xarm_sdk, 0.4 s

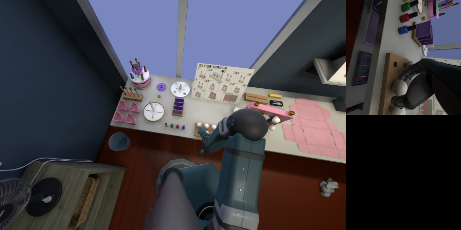R 240 400 43, 57 9 -82, -34 93 -14, 44, tips 15 18 124, 24 76 126, 7 76 125. Base. Head 80 67. Camera -50 231 913, 7 38 -92, 99 -17 0
arm.set_servo_cartesian([239.7, 399.7, 43.4, -170.4, 34.1, -154.4])
arm.set_gripper_position(386)
arm.move_thumb(15.1, 17.5, 124.3)
arm.move_index(23.9, 76.4, 125.7)
arm.move_middle(6.8, 75.8, 125.2)
base.move(0.0, 0.0, 0.0)
head.move(80.1, 67.0)

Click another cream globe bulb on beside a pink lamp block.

arm.set_servo_cartesian([239.6, 399.4, 42.8, -170.4, 34.0, -154.3])
arm.set_gripper_position(291)
arm.move_thumb(15.1, 23.5, 124.3)
arm.move_index(23.9, 70.3, 125.7)
arm.move_middle(6.8, 70.8, 125.2)
head.move(80.0, 67.0)
